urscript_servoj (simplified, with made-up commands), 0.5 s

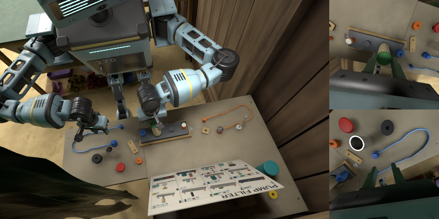R joints 113 36 -93 119 86 -88 98, 414 -122 116, 1 0 -100, -26 -97 0, 40. L joints 114 36 -88 115 -91 91 -99, 435 126 146, 1 1 -100, 2 -100 -1, 39. Torso joints 420. Base. Camera 786 148 889, -48 4 -87, 18 98 -6
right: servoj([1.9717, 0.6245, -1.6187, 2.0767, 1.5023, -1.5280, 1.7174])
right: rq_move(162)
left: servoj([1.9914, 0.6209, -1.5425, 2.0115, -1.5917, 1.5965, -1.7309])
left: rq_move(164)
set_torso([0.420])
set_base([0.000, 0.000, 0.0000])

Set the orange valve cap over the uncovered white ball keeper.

left: servoj([2.0047, 0.6131, -1.5314, 2.0023, -1.5744, 1.6091, -1.7279])
left: rq_move(138)
set_base([0.000, 0.000, -0.0002])
